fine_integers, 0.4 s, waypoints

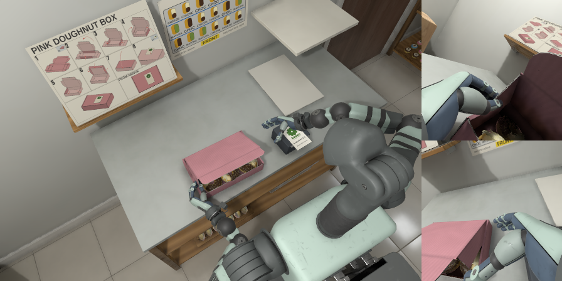R 468 -150 970, -1 86 -51, 92 -18 -34, 81, tips 12 -17 100, 18 95 101, 3 95 103, -10 96 99. L 452 191 895, 91 -41 -2, -41 -91 -1, 0, tips 13 -34 105, 17 -45 105, 4 -45 105, -10 -42 102. Base. Camera 7 291 1987, 47 -19 -86, -48 -88 -7
46806,-14961,97032,-18067,-12151,-6802,8060,1248,-1658,9972,1752,9488,10107,288,9540,10260,-1026,9635,9935,45219,19121,89460,20101,-4396,19707,0,1319,-3399,10468,1729,-4498,10503,367,-4549,10520,-1010,-4152,10155,0,0,0

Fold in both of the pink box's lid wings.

48194,-10787,98400,-16954,-13444,-3463,8060,1254,-1693,9955,1746,9423,10115,295,9476,10252,-1021,9651,9929,45219,19223,89377,20072,-4389,19616,0,1651,-4833,9965,1719,-4024,10306,408,-3838,10188,-977,-4089,10093,21,-40,0
